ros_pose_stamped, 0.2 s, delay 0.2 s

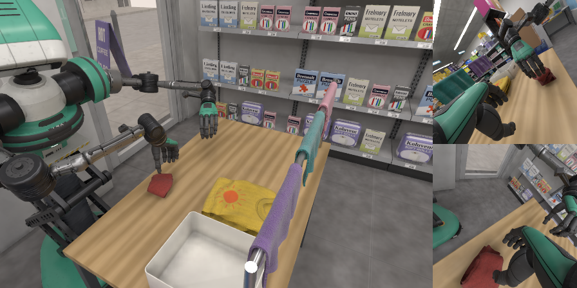R 463 145 83, 5 -13 -99, -32 94 -14, 61, tips 15 9 124, 21 85 125, 4 85 125, -13 85 121, -27 88 109. L 524 352 117, 19 -37 -91, -43 80 -42, 46, tips 15 -16 124, 21 -77 126, 4 -77 125, -13 -77 122, -28 -80 110. Base. Camera 1003 -428 666, -40 74 -55, 88 47 -2
right_pose: {position: {x: 0.4635, y: 0.1449, z: 0.0834}, orientation: {x: -0.162, y: 0.984, z: -0.069, w: 0.012}}
right_gripper: {position: 0.0609}
right_thumb: {thumb_x: 0.0147, thumb_y: 0.0088, thumb_z: 0.1241}
right_index: {index_x: 0.0215, index_y: 0.0846, index_z: 0.1253}
right_middle: {middle_x: 0.0039, middle_y: 0.0849, middle_z: 0.1254}
right_ring: {ring_x: -0.0130, ring_y: 0.0853, ring_z: 0.1214}
right_little: {little_x: -0.0275, little_y: 0.0876, little_z: 0.1095}
left_pose: {position: {x: 0.5242, y: 0.3519, z: 0.1169}, orientation: {x: -0.238, y: 0.947, z: -0.209, w: 0.047}}
left_gripper: {position: 0.0456}
left_thumb: {thumb_x: 0.0148, thumb_y: -0.0163, thumb_z: 0.1243}
left_index: {index_x: 0.0214, index_y: -0.0769, index_z: 0.1256}
left_middle: {middle_x: 0.0036, middle_y: -0.0770, middle_z: 0.1254}
left_ring: {ring_x: -0.0126, ring_y: -0.0773, ring_z: 0.1216}
left_little: {little_x: -0.0278, little_y: -0.0795, little_z: 0.1096}
base: {forward: 0.0000, left: 0.0000, turn_left: 0.000}

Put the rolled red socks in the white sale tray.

right_pose: {position: {x: 0.4631, y: 0.1455, z: 0.0757}, orientation: {x: -0.162, y: 0.984, z: -0.074, w: 0.013}}
right_thumb: {thumb_x: 0.0148, thumb_y: 0.0091, thumb_z: 0.1241}
right_index: {index_x: 0.0214, index_y: 0.0845, index_z: 0.1253}
right_middle: {middle_x: 0.0040, middle_y: 0.0843, middle_z: 0.1254}
right_ring: {ring_x: -0.0129, ring_y: 0.0849, ring_z: 0.1214}
right_little: {little_x: -0.0274, little_y: 0.0866, little_z: 0.1095}
left_pose: {position: {x: 0.5240, y: 0.3517, z: 0.1171}, orientation: {x: -0.238, y: 0.947, z: -0.209, w: 0.047}}
left_gripper: {position: 0.0453}
left_thumb: {thumb_x: 0.0148, thumb_y: -0.0166, thumb_z: 0.1243}
left_index: {index_x: 0.0214, index_y: -0.0771, index_z: 0.1256}
left_middle: {middle_x: 0.0036, middle_y: -0.0773, middle_z: 0.1255}
left_ring: {ring_x: -0.0127, ring_y: -0.0775, ring_z: 0.1215}
left_little: {little_x: -0.0277, little_y: -0.0802, little_z: 0.1096}
